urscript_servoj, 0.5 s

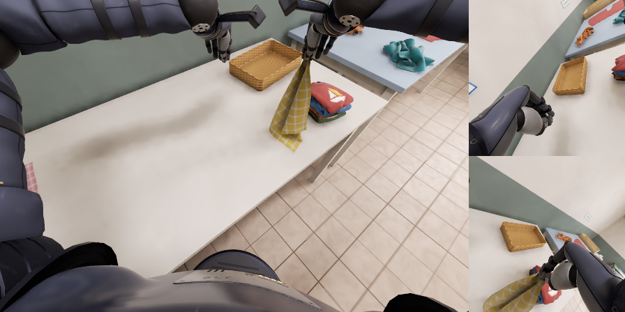R joints 116 33 -106 99 -118 66 -105, 639 -111 298, 24 0 -97, 97 0 24, 0, tips 16 41 124, 21 47 125, 8 49 126, -13 47 122, -28 49 109. L joints 109 35 -100 100 57 -68 74, 641 111 275, 24 0 -97, -97 0 -24, 0, tips 14 -43 123, 22 -51 125, 4 -50 125, -13 -51 122, -28 -53 109. Torso joints 657. Base. Head 8 56. Camera 121 10 556, 55 8 -83, 14 -99 0
servoj([2.0312, 0.5812, -1.8577, 1.7345, -2.0521, 1.1449, -1.8270]) # right
rq_move(255) # right
set_thumb([0.016, 0.041, 0.124]) # right
set_index([0.021, 0.047, 0.125]) # right
set_middle([0.008, 0.049, 0.126]) # right
set_ring([-0.013, 0.047, 0.122]) # right
set_little([-0.028, 0.049, 0.109]) # right
servoj([1.8984, 0.6067, -1.7489, 1.7522, 0.9874, -1.1954, 1.2999]) # left
rq_move(255) # left
set_thumb([0.014, -0.043, 0.123]) # left
set_index([0.022, -0.051, 0.125]) # left
set_middle([0.004, -0.050, 0.125]) # left
set_ring([-0.013, -0.051, 0.122]) # left
set_little([-0.028, -0.053, 0.109]) # left
set_torso([0.657])
set_base([0.000, 0.000, 0.0000])
set_head([0.1410, 0.9763])

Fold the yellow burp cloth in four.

servoj([2.0437, 0.5295, -1.8538, 1.6925, -2.0415, 1.2144, -1.7683]) # right
set_thumb([0.020, 0.074, 0.107]) # right
set_index([0.019, 0.029, 0.116]) # right
set_middle([0.005, 0.037, 0.120]) # right
set_thumb([0.014, -0.044, 0.123]) # left
set_index([0.022, -0.049, 0.125]) # left
set_middle([0.004, -0.050, 0.126]) # left
set_base([0.000, 0.000, -0.0005])
